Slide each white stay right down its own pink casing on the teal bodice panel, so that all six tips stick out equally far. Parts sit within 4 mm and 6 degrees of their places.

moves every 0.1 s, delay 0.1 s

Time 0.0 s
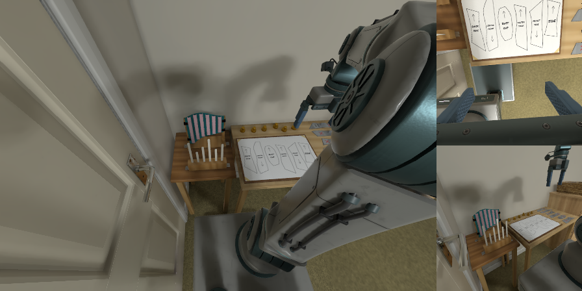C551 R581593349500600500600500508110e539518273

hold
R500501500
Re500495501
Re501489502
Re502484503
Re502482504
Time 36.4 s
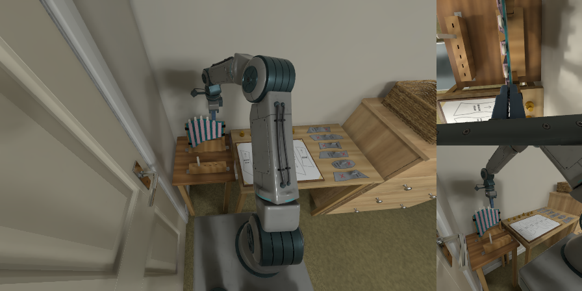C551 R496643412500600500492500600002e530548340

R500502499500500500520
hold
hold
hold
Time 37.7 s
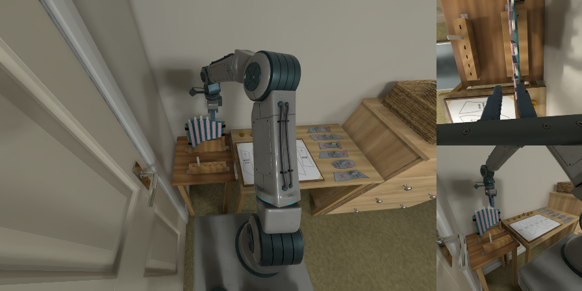C551 R494638406500600500492500600022e530543335

R478519451500500500500
R477523454
R476527456
R475531460
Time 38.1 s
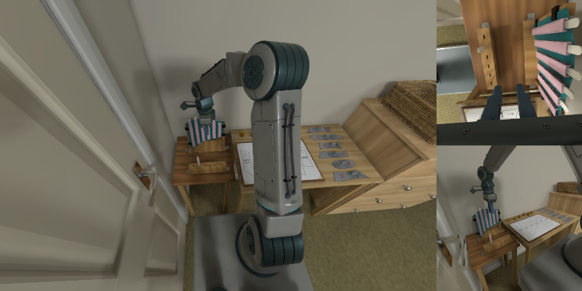C551 R486644387500600500493500600022e527536326

R477538466
R480543472
R486544482
R492540491
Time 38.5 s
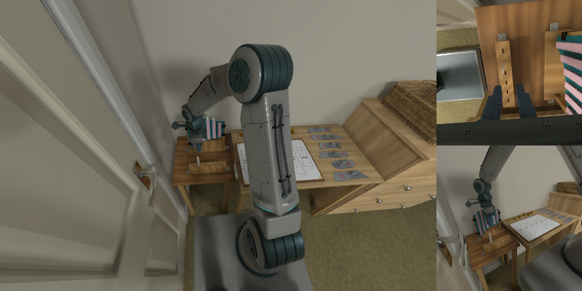C551 R477658373500600500493500600022e520538327

R498532498
R500523500
R500512500
hold
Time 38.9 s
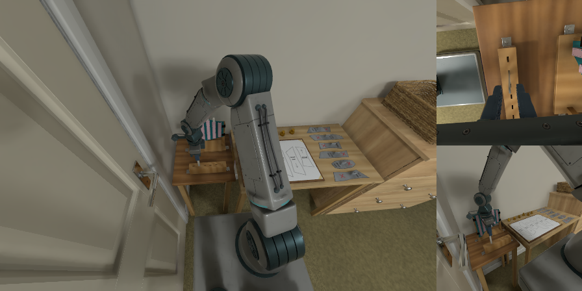C551 R475672370500600500493500600022e515544333

hold
hold
R500500500500500500478
hold
hold
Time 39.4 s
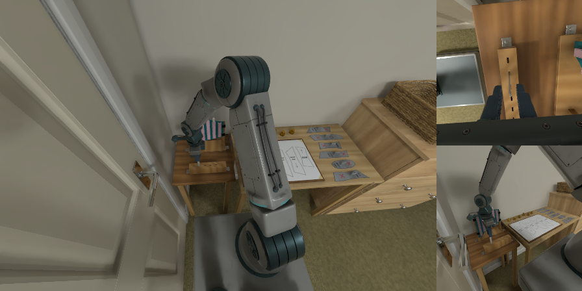C551 R475673370500600500493500600022e514545333

hold
R500499500
R500492500
R500482500
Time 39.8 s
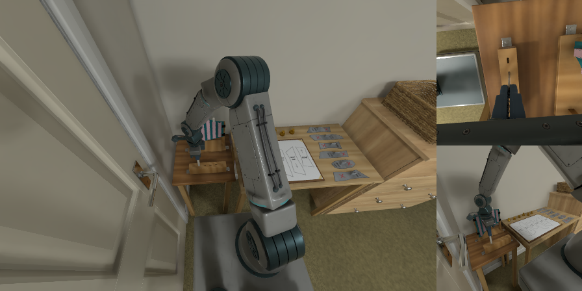C551 R475673370500600500493500600002e514545333

R501469500
R501460501
R502453506
R503450512
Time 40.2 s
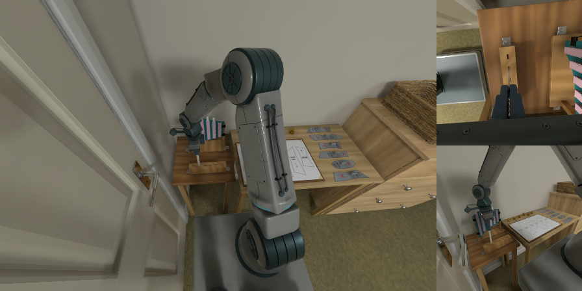C551 R475660371500600500493500600002e518539328

R508449521
R513451527
R518455531
R522458533
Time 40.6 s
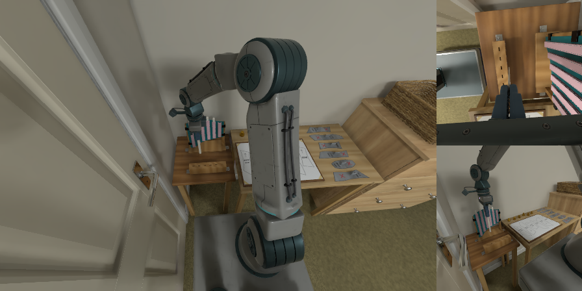C551 R479640379500600500492500600002e524534322

R526461534
R529463536
R532467536
R533470537
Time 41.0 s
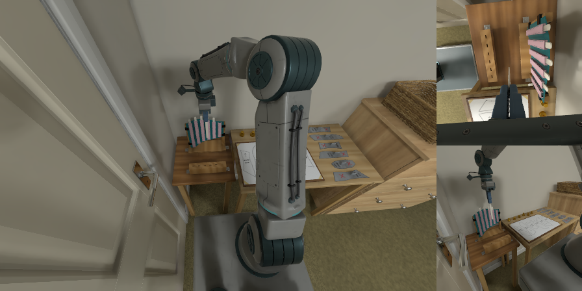C551 R489624393500600500492500600002e529533322

R533476539
R530483539
R521494533
R511502524
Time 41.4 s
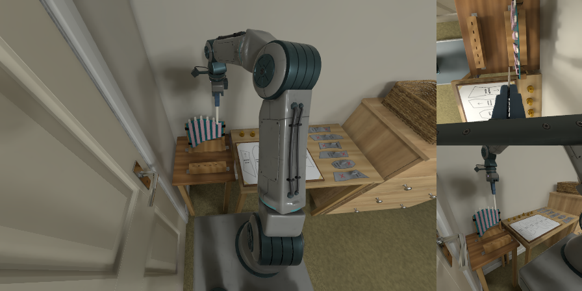C551 R502615408500600500492500600002e533537328

R504504512
R501502504
hold
hold
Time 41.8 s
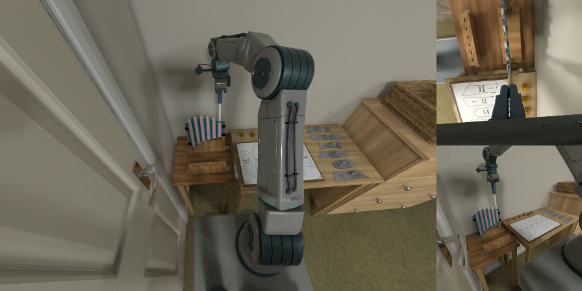C551 R504616413500600500492500600002e534541332

hold
R500501499
R500504499
R500508499
R500513500
R500521500
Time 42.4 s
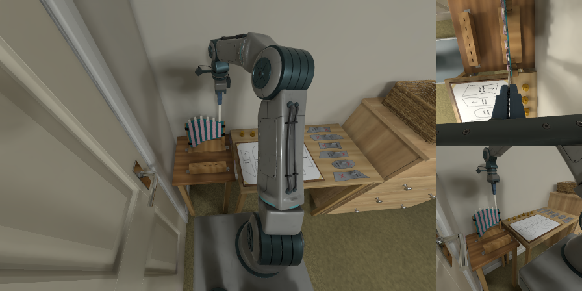C551 R503618413500600500492500600002e534541332

R500531500
R500541500
R500546500
R500544500e503513514
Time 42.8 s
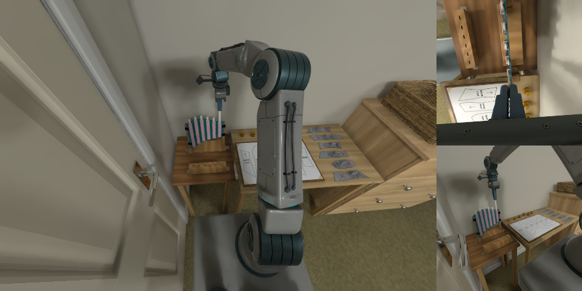C551 R504629413500600500492500600002e534543335

R500537500
R500525500
R500514500
hold
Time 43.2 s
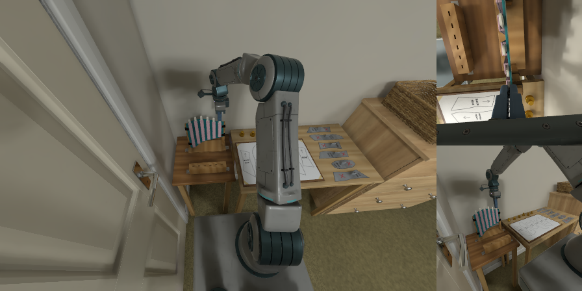C551 R503645413500600500492500600002e534548340

R500501500500500500520
hold
hold
hold
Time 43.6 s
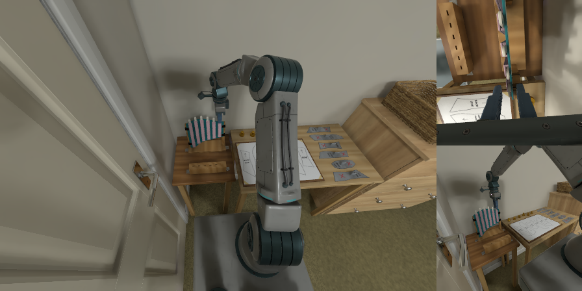C551 R503646413500600500492500600022e534548340

hold
hold
R500494500
R500486500
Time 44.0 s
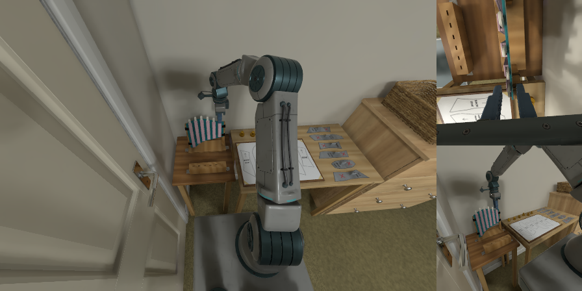C551 R503646413500600500492500600022e534548340

R500474500
R500465499
R500460500
R501461500
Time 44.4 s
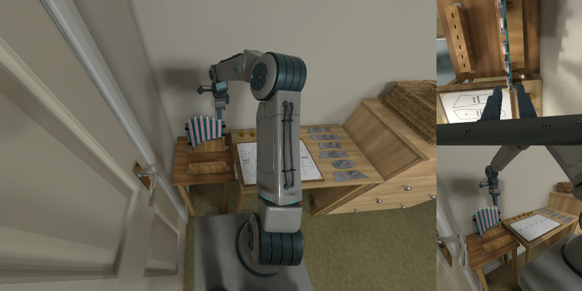C551 R503637413500600500492500600022e535545337

R501470500
R500479500
R500490500
hold
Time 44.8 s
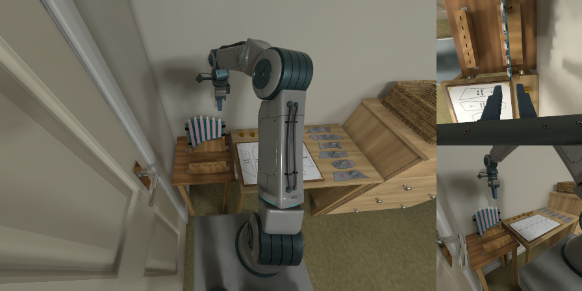C551 R503624413500600500492500600022e535542334

hold
hold
hold
hold
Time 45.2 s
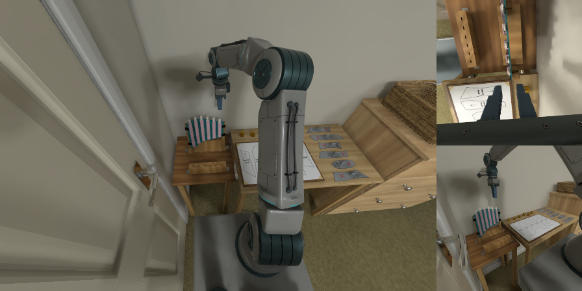C551 R503623413500600500492500600022e535542334

hold
hold
hold
hold
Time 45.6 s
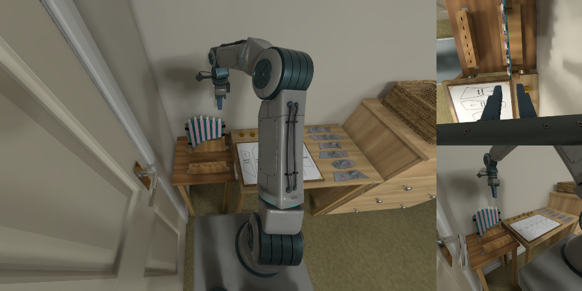C551 R503623413500600500492500600022e535542334

done
